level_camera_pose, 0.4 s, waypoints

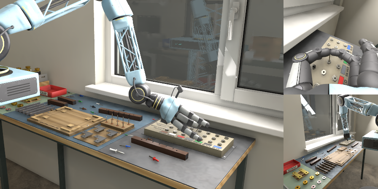R 249 433 1103, 90 37 -24, -21 -11 -97, 0, tips 0 -14 157, 30 95 176, 0 7 160, -30 99 175. Camera 509, 1 27 96, 100 -2 0
R562608526590537476479489403000t500500500i500500500m500500500r500500500

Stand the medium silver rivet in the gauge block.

R563610525590538476479489403000t500504498i500501500m500493496
